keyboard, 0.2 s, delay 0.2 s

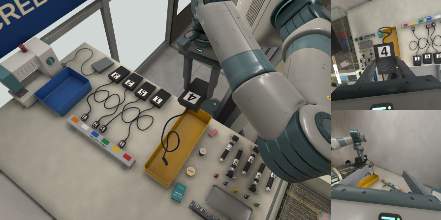R -198 438 808, 9 13 -99, -99 14 -7, 128. L 135 534 369, 7 97 -24, -79 20 58, 69. Camera 966, 5 87 48, 100 -6 0

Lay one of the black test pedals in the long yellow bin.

L> x10
